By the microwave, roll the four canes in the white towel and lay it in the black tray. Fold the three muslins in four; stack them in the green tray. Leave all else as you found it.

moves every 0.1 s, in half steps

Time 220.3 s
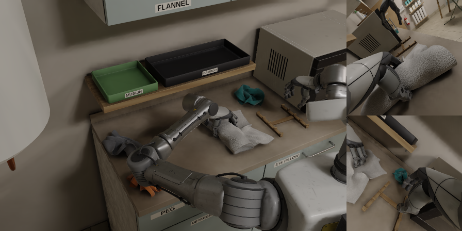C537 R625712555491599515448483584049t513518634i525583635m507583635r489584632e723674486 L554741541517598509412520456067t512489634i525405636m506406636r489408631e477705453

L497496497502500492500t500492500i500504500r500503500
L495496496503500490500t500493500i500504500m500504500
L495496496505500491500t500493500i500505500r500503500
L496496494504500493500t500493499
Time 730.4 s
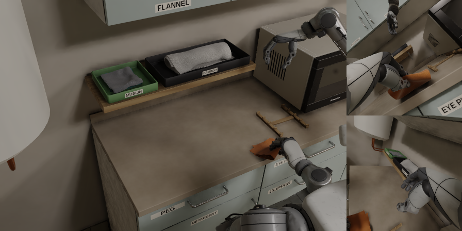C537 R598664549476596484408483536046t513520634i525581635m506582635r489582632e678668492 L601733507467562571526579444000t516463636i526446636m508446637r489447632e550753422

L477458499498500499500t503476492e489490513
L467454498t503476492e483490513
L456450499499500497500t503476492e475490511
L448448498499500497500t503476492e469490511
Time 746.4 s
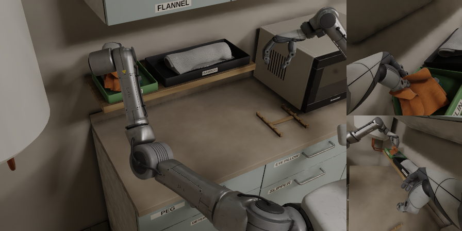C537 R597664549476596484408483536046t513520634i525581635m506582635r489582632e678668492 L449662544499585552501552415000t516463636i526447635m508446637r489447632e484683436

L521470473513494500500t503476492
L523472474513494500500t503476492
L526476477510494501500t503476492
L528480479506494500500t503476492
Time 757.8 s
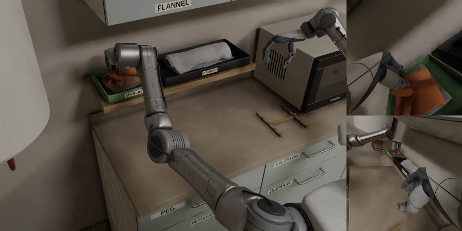C537 R597664549476596484408483536046t513520634i525581635m506582635r489582632e678668492 L445674553484594531543534416000t516463636i526447635m508446637r489447632e496678447

L499496504502504501500t501493498i499496500m499497498r500494500
L501496504502504501500t501493499i500495501m499498499r500497500
L501498504502504501500t501493498i501491501m499496499r500495500
L501496504502504501500t501492498i501494499m499499499r500499500
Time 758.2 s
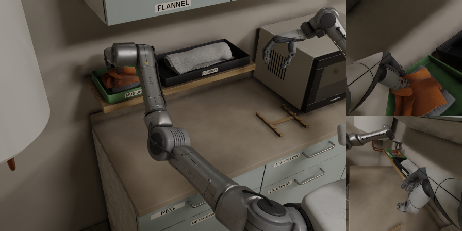C537 R597664549476596484408483536046t513520634i525581635m506582635r489582632e678668492 L444674554485594532540535415002t516461636i525444636m507442636r489443631e497676448

L499496502501504503500t501495498i500492498m499496499r500496500
L501494503503504503500t501495498i501491498m500499499r499500500
L501496503506502502500t500499499i500490499m500497500r500497500
L501496504506502502500t500502499i500496500r500497500
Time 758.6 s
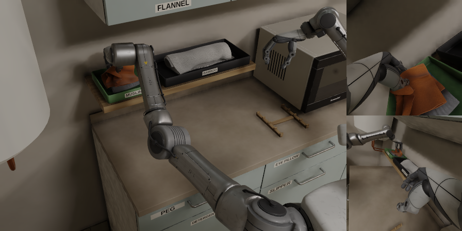C537 R597664549476596484408483536046t513520634i525581635m506582635r489582632e678668492 L443673556485593534537538415004t518456634i526433635m506439635r488440631e497675448

L501496504506502502500t499507499i499500500m500495500r500493500
L501494504506502502500t499506500i500504500m500498500r500496500
L501494503506502502500t499508501i500500501m501495500r500494500
L501492503r500497500
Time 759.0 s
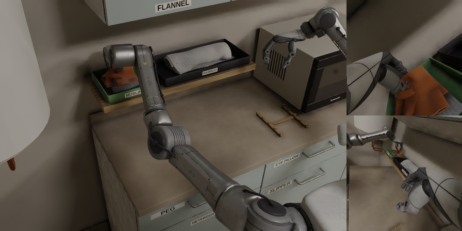C537 R597664549476596484408483536046t513520634i525581635m506582635r489582632e678668492 L443673557484591537536541416011t517462633i525434635m506435635r489435631e497676448

L501492503504500501500t499507501i500495500m500494500r500494500
L501492503506502502500t500502500i500499500m500499500r500499500
L502496501t499504500i500497500m500497500r500497500
L500496500503500503500t500501500i500499500m500499500r500499500
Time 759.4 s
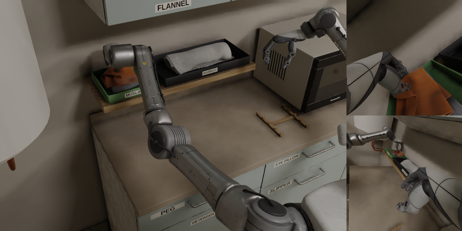C537 R597664549476596484408483536046t513520634i525581635m506582635r489582632e678668492 L443672559484590541534544417021t516468634i525430635m507431635r489430631e497675448

L503496499t499504500i500496500m500496500r500496500
L503496497502500501500t499506500i500493500m500493500r500493500
L503496497t498510500i500491500m500490500r500490500
Lt498511500i500489500m500489500r500489500
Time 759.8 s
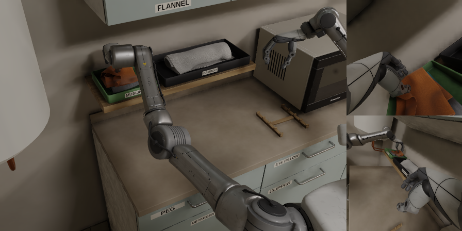C537 R597664549476596484408483536046t513520634i525581635m506582635r489582632e678668492 L442671559483589542534545417035t514475634i525423635m507423635r489423631e497675448

Lm500492500r500492500
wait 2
Lt500501500
hold
L504498495
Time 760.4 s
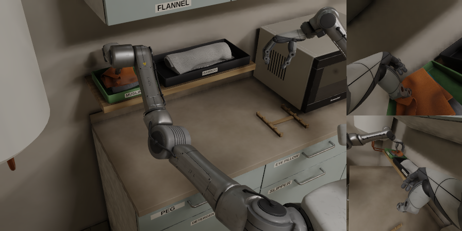C537 R597664549476596484408483536046t513520634i525581635m506582635r489582632e678668492 L442671560483589542534545417051t513483634i525416635m507415635r489415631e497675448

hold
L504498495
hold
hold
hold
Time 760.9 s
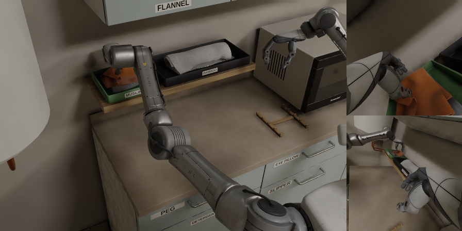C537 R597664549476596484408483536046t513520634i525581635m506582635r489582632e678668492 L442671559483589542534545417051t513483634i525416635m507415635r489415631e497676448

L504492495504500501500
L504484495506500502500
L504478493507500504500
L504474493511500506500
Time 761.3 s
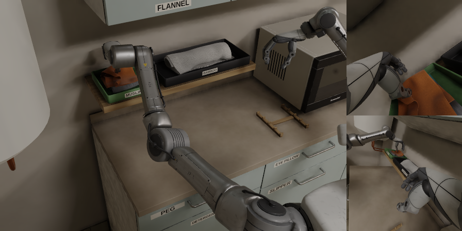C537 R597664549476596484408483536046t513520634i525581635m506582635r489582632e678668492 L442668559481587545533549419051t513483634i525416635m507415635r489415631e496677448

L504476493511500504500
L504478493510502503500
L504484487508502502500
L504490480506500502500
